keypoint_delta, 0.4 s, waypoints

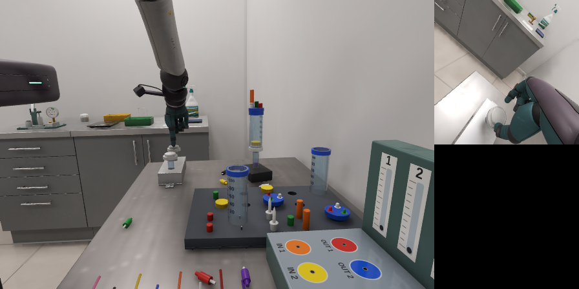R -153 182 838, 0 100 0, -16 0 99, 26, tips 15 18 124, 15 76 125, 6 43 73, -10 40 65, -21 39 59. Base. Camera 290, -1 23 97, 100 3 0

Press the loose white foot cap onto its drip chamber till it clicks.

R497496527497499495495499504t500498500i500502500m500501501r500500501l500500501
